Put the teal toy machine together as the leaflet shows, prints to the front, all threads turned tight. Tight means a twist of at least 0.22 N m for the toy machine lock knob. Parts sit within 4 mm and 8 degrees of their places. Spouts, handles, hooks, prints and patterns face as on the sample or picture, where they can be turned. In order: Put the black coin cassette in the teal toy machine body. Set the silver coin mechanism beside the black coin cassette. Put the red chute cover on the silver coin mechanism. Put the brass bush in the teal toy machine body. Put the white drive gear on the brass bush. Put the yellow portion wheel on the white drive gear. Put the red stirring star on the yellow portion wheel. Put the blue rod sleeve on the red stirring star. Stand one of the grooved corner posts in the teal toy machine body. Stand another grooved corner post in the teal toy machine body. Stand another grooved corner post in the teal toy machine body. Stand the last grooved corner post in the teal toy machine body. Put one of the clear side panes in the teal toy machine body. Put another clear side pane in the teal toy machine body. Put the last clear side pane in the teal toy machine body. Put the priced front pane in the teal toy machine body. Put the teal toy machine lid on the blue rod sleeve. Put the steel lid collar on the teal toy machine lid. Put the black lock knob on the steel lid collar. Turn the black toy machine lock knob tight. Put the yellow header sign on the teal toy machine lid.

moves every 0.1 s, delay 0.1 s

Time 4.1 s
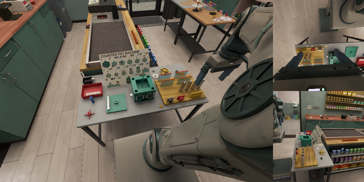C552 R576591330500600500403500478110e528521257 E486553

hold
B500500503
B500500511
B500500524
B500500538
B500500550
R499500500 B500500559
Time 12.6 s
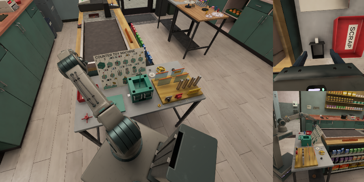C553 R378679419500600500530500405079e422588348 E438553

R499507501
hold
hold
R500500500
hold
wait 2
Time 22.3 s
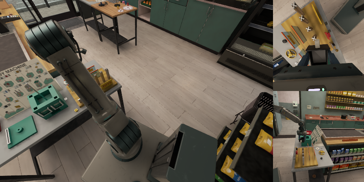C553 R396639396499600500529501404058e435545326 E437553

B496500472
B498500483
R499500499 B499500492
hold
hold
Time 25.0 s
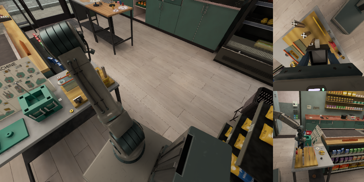C552 R414639406499600500518501402058e446545331 E444552

E647471
E647471
E634474
E608479
E572486
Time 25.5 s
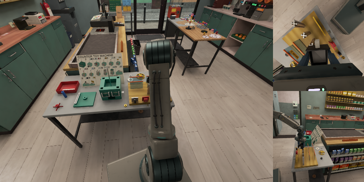C544 R546642415500600501450501413058e523548337 E484544

hold
hold
hold
hold
hold
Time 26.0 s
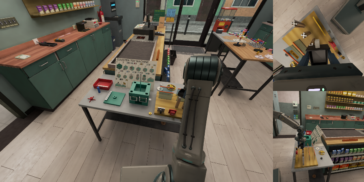C541 R591643396500600501430501428058e549549327 E499542

hold
R493502499500502500500
R485504498500504500500
R474506497500508500500
R466508495500511500500
R456513494500514500500
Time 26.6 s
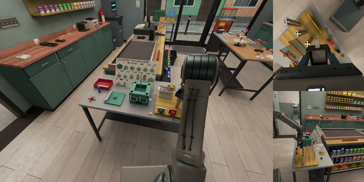C541 R584645395500600501425501434058e546548326 E499541

R450516494500515500500
R446518494499517500500
R446519494499517500500
R446521495500517500500
R447521495500517500500
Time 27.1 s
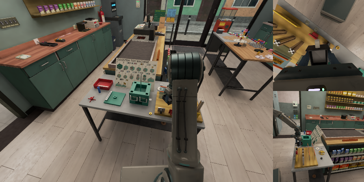C541 R558654393501600501410501457058e533545325 E499541

R447521495500517500500
R447520495500517500500e467506502
R447521495500517500500e466508502
R447521496500517500500e466510502
R447522498500517501500e467512503
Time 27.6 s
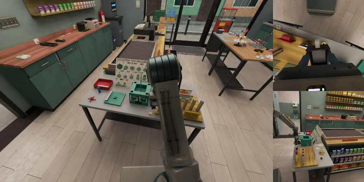C541 R531664391501600501401501486058e517548326 E499541

R447522501500517501500
R449523506500517500500
R451524511500516500500
R459524514500513500500
R470523515501510501500
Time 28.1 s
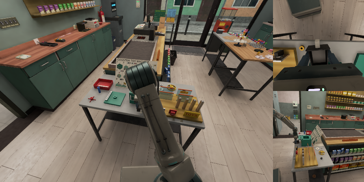C541 R505676394501600500401501515058e500557329 E499541

R483520512501507501500
R492516507
R497511503500501500500
R499507501
hold
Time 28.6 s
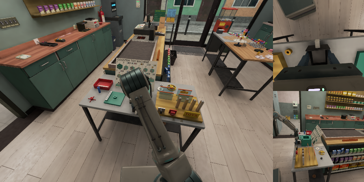C541 R499685398500600501403500523058e494566333 E499541

hold
hold
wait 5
R501501500
R501503500
R500505500
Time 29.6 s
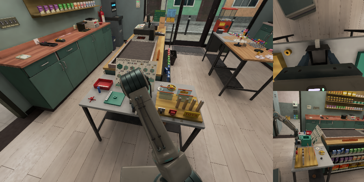C541 R499685398500600501403500523058e494567334 E499541

R500506500
R500505500
R500500500
hold
hold
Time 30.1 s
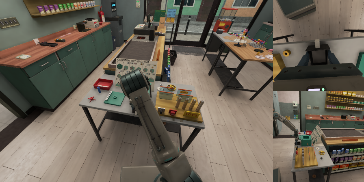C541 R499687398500600501403500523058e494568334 E499541

hold
R501500500
hold
R501500500500500500510
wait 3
R500493500
R500485499
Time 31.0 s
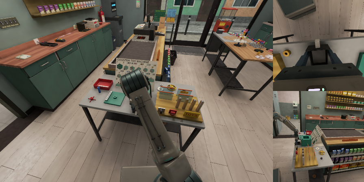C541 R499687398500600501403500523068e494567335 E499541

R500477497503500499500
R499474494506500499500
R497476492509500498500
R498481489511501498472
R498486488511500497500
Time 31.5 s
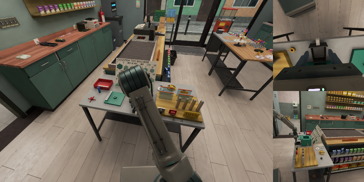C541 R498677397502600508403500523068e494559327 E499541

R497488488512500497500
R497490488512500497500
R497493488511500497500
R498498491509500498500
R499503494507500499500
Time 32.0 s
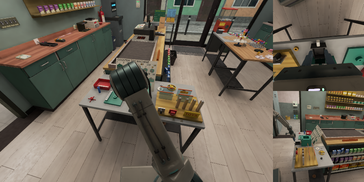C541 R497671390507596528403500523040e490550315 E499541

R500505497
R500505498
hold
R500502500
hold
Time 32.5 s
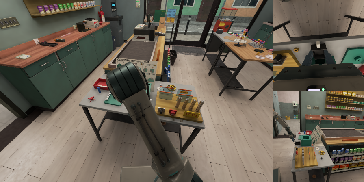C541 R496673389508594534403499523040e489549313 E499541

hold
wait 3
R500507500
R500515500500500499500
R501524501
R500527500
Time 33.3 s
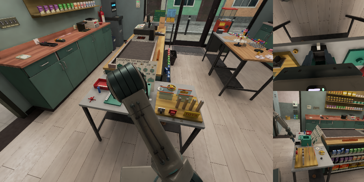C541 R496677389508594534403500523040e488551315 E499541

R500524500
R500518500
R500510500
R501505500
R500502500
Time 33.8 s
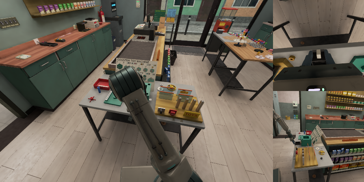C541 R497686389509594534403500523040e488557321 E499541

hold
hold
R500499500500500500460
hold
hold
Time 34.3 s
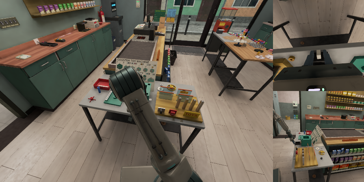C541 R496686389508594534403500523016e488558322 E499541

hold
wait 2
R500495499
R500491499
R500488500
R500490501
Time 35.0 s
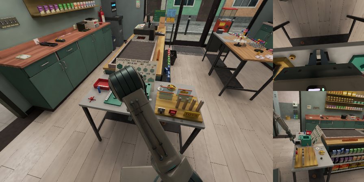C541 R496684389508594534403500523013e488556321 E499541

R501495505
R501500508
R502502509
R501501506
hold
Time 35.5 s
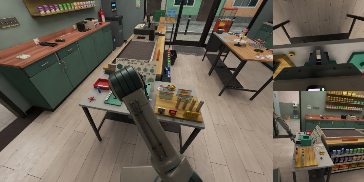C541 R497683392509594534403500523013e488556320 E499541

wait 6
R501500501
R501501504
R501501506
R501500506
R501499506
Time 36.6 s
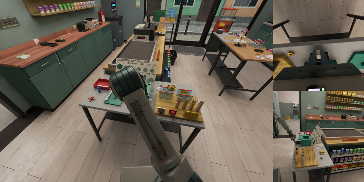C541 R497683393509594534403500523013e488557322 E499541

R502500506
R502500506
R501500505
hold
hold
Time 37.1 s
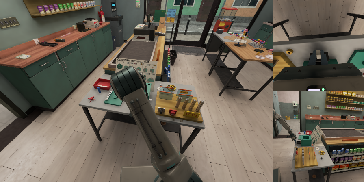C541 R498683396508594534403500523013e489558323 E499541

hold
R502500506
R503500512
R505500520
R505500524
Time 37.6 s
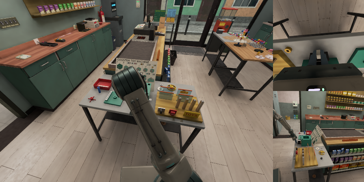C541 R499683399509594534403500523013e489559324 E499541

R506500527
R506500526
R505500521
R504500516
R502500509
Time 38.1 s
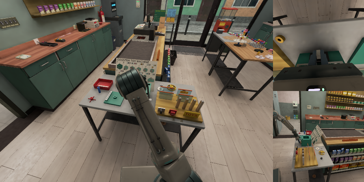C541 R501683411509594534403501523013e491564330 E499541

R501500505
R501500502
hold
hold
R500500500
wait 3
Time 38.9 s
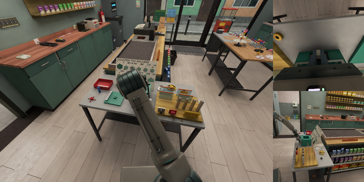C541 R502683413509594534403501523013e492566332 E499541

R500500500500500500511
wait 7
R500500500
hold
hold
R499494498
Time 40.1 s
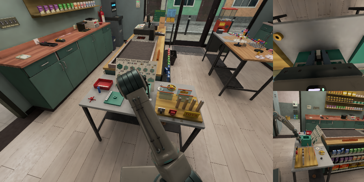C541 R502683413509594534403501523024e491566332 E499541

R500486495
R504477489499500500500
R511474484498500500500
R522476480495500501500
R532480478493500502510
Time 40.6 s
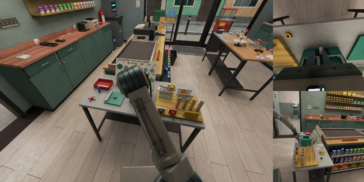C541 R504675408508594532403501523024e493559327 E499541

R540484479492500502500
R541487480492500502500
R542488481492500502500
R543489481492500502500
R544490481492500502500
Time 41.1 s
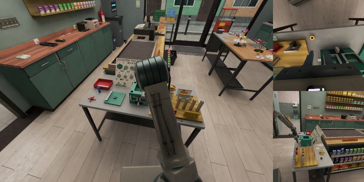C541 R524667397505598519403500523034e508549324 E499541

R543491481492500502500
R540494482493500501500
R536498484493500501500
R526503488495500501500
R517507493497501501500
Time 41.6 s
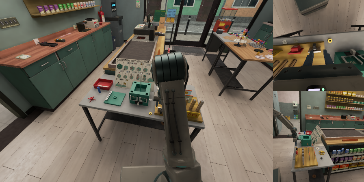C541 R544664388502600507403500523034e521545324 E499541

R508508497
R503506499499500500500
R500503500
hold
hold
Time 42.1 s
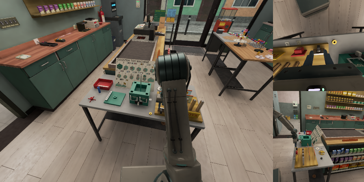C541 R547667387501600505403500523034e523547326 E499541

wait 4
R500506500
R500512500
R500519500e497510511
R501521500
R501523500
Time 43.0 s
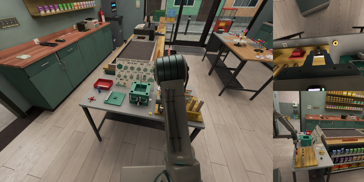C541 R547673387501600505403500523034e523549328 E499541

R500522500
R500518501
R500514500
R500508500
R501505500
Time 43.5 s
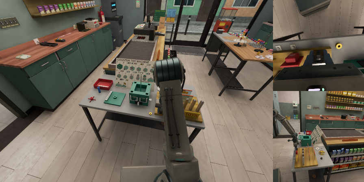C541 R547682387501600505403500523034e524554334 E499541

hold
hold
hold
R500499499500500500466
hold
R500500500
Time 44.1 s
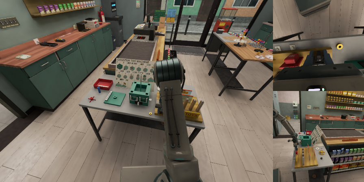C541 R547682387501600505403500523019e524555334 E499541

hold
hold
hold
R500494500
R498486500
R492476502
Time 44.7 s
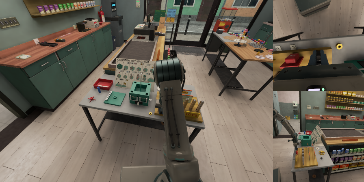C541 R547681387501600504403500523013e524555334 E499541

R484472505
R471471510
R463474512499500500500
R457477514
R456479514499500500500
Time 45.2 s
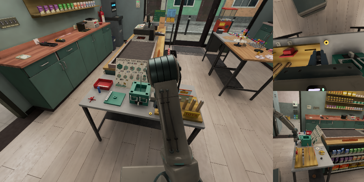C541 R535668391501600504403500524013e517549327 E499541

R456480514
R456481514
R455482515499500501500
R456482516
R456482517
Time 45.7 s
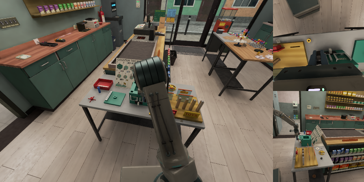C541 R513658399501600503403500524013e507550325 E499541

R457483518
R461486519499500500500
R467491520
R478497519e489517510
R486500515e492514509
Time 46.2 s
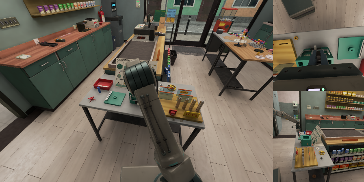C541 R493651408501600501403501524013e499556327 E499541

R494502510e496510507
R499502506
hold
hold
R501500500
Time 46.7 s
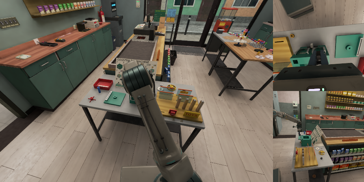C541 R491652412501600501403500524013e497560330 E499541

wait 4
R500501500
R500503501
R500505502
R501505502
R501505502
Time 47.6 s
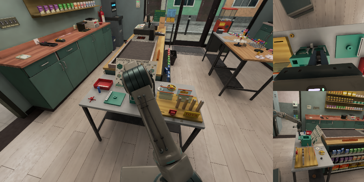C541 R491653413501600501403500524013e497561331 E499541

R501505501
R501506502
R501506501
R500505501
R500505500
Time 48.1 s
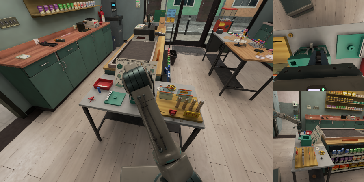C541 R492657414501600501403501524013e497563332 E499541

R500504500
hold
hold
hold
R500505500
R500510500
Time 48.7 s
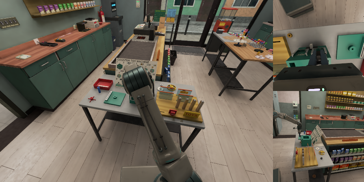C541 R492658414501600501403500524013e497563333 E499541

R500517500
R500519500
R500517500
R500513500
R500507500
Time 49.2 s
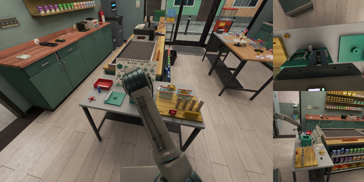C541 R492666414501600501403501524013e496567335 E499541

R501504500
hold
hold
hold
R500501500500500500511
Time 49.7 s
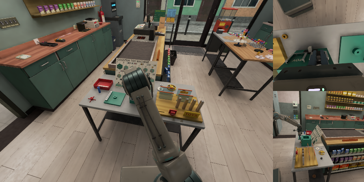C541 R492668414501600502403500524013e496568336 E499541

hold
hold
hold
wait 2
R500493498
R500486496
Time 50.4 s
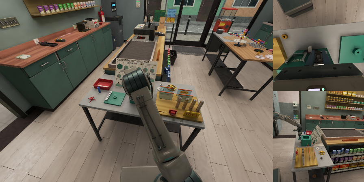C541 R492668414501600502403500524024e496568336 E499541

R504477491
R511474487
R528478483
R543486480500500500530
R553495479
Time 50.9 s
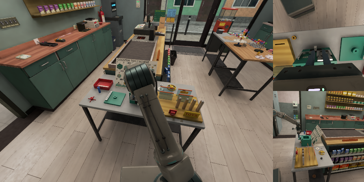C541 R499658408501600502403500524024e499559330 E499541

R555500479501500499500e521481490
R555503480e521485492
R555503481e522487494
R556503482e525488496
R556504481501500500500e526490497
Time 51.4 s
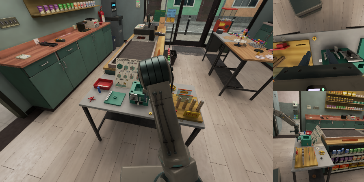C541 R526658397501600503403500524054e510549325 E499541

R555504481
R555504480
R555505481
R554506481
R547508484501500499500
